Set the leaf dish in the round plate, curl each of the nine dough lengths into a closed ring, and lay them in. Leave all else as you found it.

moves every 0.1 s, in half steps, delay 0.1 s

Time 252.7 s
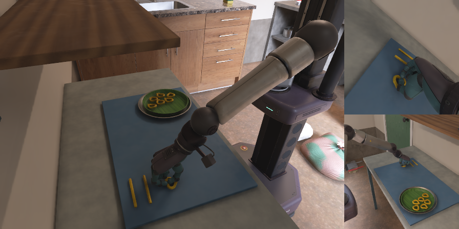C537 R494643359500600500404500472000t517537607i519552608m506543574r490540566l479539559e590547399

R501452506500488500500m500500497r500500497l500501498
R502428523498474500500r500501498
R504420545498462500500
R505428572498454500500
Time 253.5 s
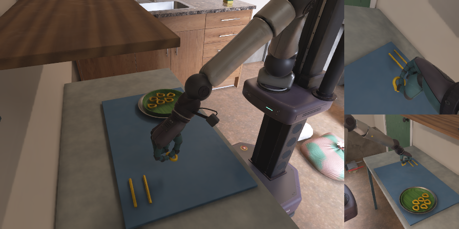C537 R495628373500600500418500443000t517537607i519551608m507543570r490541562l479540556e579525425

R510492616500448500500
R510494616500448500500
R510496616500448500500
R510498616498450500500
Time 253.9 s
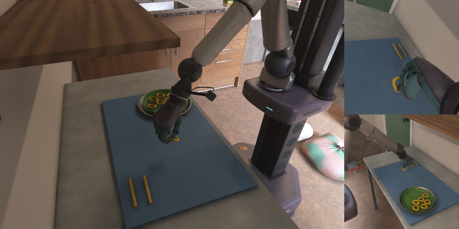C537 R496627392500600500438500422000t517537607i519551608m507543570r490541562l479540556e569518450

R510500616498450500500
R509498618498450500500
R509498618500450500500
R510500616500450500500e489506549
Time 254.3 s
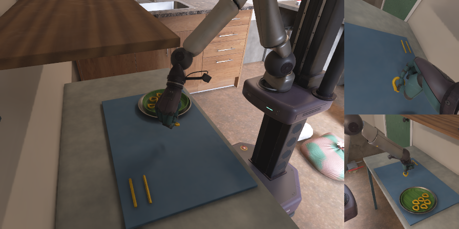C537 R498627411500600500462500407000t517537607i519551608m507543570r490541562l479540556e565517466

R510500616500450500500
R510500616500450500500
R510500616500450500500
R510500616500450500500
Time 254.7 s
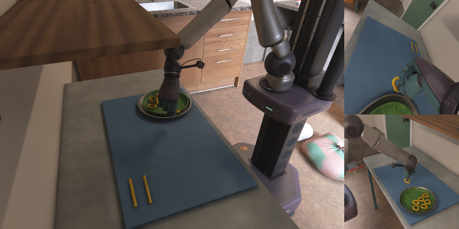C537 R499627432499600499494499400000t517537607i519551608m507543569r490541562l479540556e563519476

R510500616500450498500
R512500616502450498500
R512500616502452498500
R512500624502466500500
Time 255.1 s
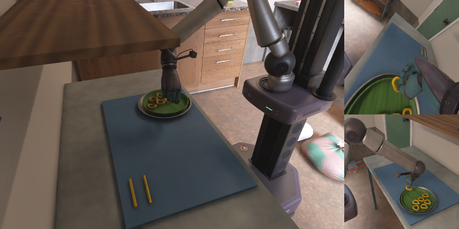C537 R501627451500600499523500403000t517537607i519551608m507543569r490541562l479540556e560521483

R511500630
R511502618500494500500
R509504595
R507506562
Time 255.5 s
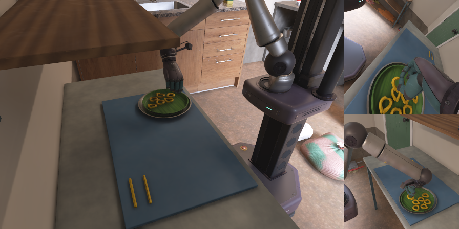C537 R503627472499600499534500406000t517537607i519551608m507543569r490541562l479540556e559523489

R505508538
hold
hold
hold
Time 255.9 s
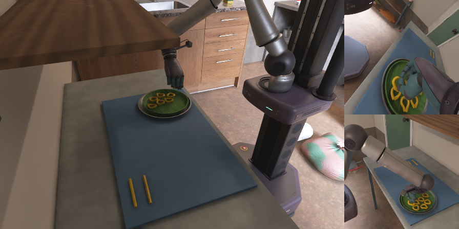C537 R503628478500600500534500406000t517537607i519551608m507543569r490541562l479540556e559524491

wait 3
R502498498
hold
hold
R504514499
R504528499
R508538491
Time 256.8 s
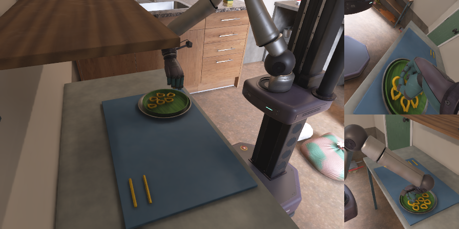C537 R503629478500600500534500406000t517537607i519551608m507543569r490541562l479540556e559524491

R509536481
R513536474
R513538474
R509536481
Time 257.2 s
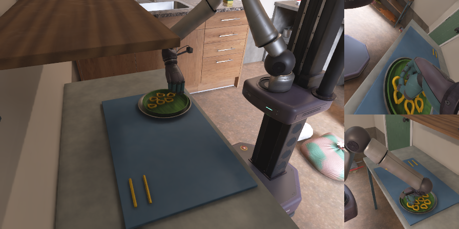C537 R504635475500600500534500406000t517537607i519551608m507543569r490541562l479540556e557525492

R506530489
R503518494
hold
hold
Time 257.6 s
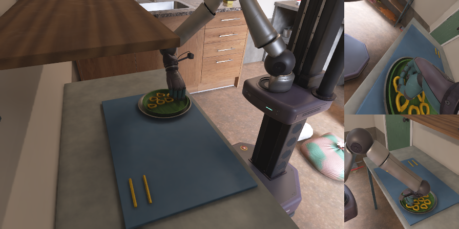C537 R505640473500600500534500406000t517537607i519551608m507543569r490541562l479540556e555527492

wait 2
R502498500t501501499i500500499m500500501r500500501
Rt500498499i499506499m500500502r500500502l500500502
R502494500t501496500i499510500m500500504l500499503
R502476500t500495500i499509500m500500502r500500502
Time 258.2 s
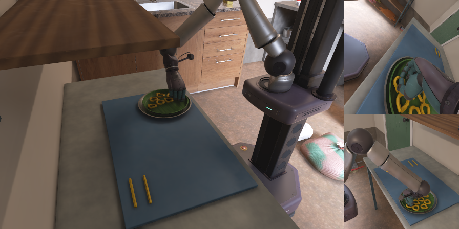C537 R505641473500600500534500406000t517537607i519553608m507543570r490541563l479540557e554527492

R502456500t500497500m500500502r500500502e517482485
R502438500
R502432500r500499501
R502448500
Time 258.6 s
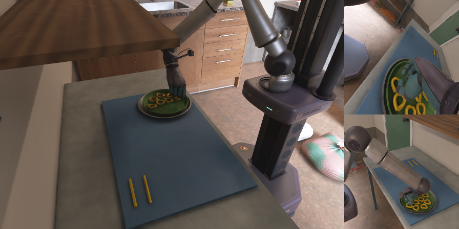C537 R505634473500600500534500406005t517533606i518562608m507543574r490541565l478539559e559523489

hold
hold
hold
hold
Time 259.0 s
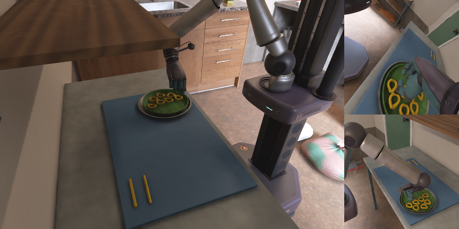C537 R505629473500600500534500406005t517533606i518562608m507543574r490540566l478539559e560522489

Rt500499501i499501502
Rt501493508i498510511
Rt501480517i497526517
Rt499463516i497535513
Rt500464508i500529504
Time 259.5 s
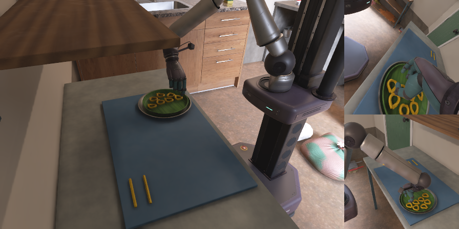C537 R505629473500600500534500406028t518519620i515581624m507543574r490540566l478539559e560522489

Rt498477500i501516499
Rt498490498i501507499
Ri500503499
hold
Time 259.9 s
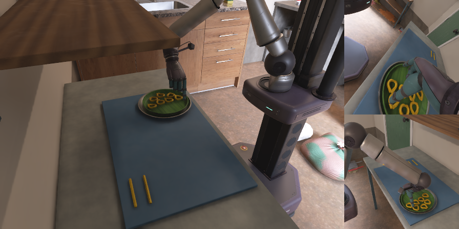C537 R505629473500600500534500406070t516488623i515605624m507543574r490540566l478539559e560522489

B504501500
B517503500
B532506500
B542509500
